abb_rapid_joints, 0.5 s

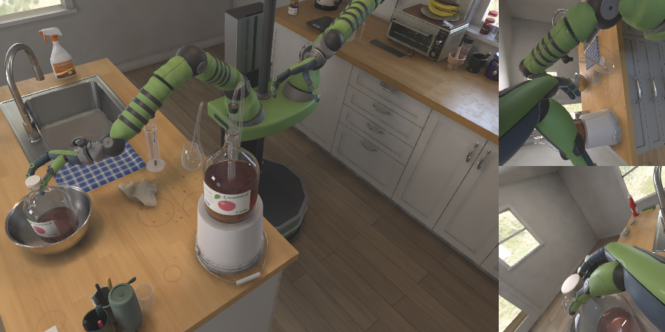R joints 49 27 -33 80 77 -31 18, 202 -1085 256, 28 -87 -41, -94 -34 7, 35, tips 15 13 147, 24 62 145, 7 65 144. L joints 7 23 65 120 8 18 -109, 379 -199 340, 54 -54 -64, 71 71 0, 118, tips 15 35 137, 23 -120 138, 6 -120 138. Torso joints 492. Camera 1195 -1095 1125, -55 47 -69, 61 79 5
T_ROB_R: MoveAbsJ [49.5,26.8,-33.1,79.8,77.5,-30.5,18.1], vmax, fine, tool0;
T_ROB_R: g_MoveTo 35.2;
T_ROB_R: Set_thumb [14.5,13.2,147.0];
T_ROB_R: Set_index [23.8,61.9,144.5];
T_ROB_R: Set_middle [7.2,65.0,144.2];
T_ROB_L: MoveAbsJ [6.6,22.8,65.4,120.3,7.9,17.6,-108.9], vmax, fine, tool0;
T_ROB_L: g_MoveTo 118.1;
T_ROB_L: Set_thumb [14.9,35.1,136.7];
T_ROB_L: Set_index [22.9,-120.4,138.2];
T_ROB_L: Set_middle [6.0,-120.5,137.7];
Set_torso [492.4];

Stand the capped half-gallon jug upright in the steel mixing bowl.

T_ROB_R: MoveAbsJ [49.6,28.9,-33.4,81.0,71.3,-31.9,26.7], vmax, fine, tool0;
T_ROB_R: g_MoveTo 19.4;
T_ROB_R: Set_thumb [21.6,46.2,147.0];
T_ROB_R: Set_index [19.6,35.3,132.4];
T_ROB_R: Set_middle [5.6,50.8,138.1];
T_ROB_L: MoveAbsJ [6.7,22.8,65.5,120.4,8.0,17.5,-109.0], vmax, fine, tool0;
T_ROB_L: Set_thumb [14.9,37.2,135.8];
T_ROB_L: Set_index [22.8,-120.5,138.1];
T_ROB_L: Set_middle [5.9,-120.5,137.6];
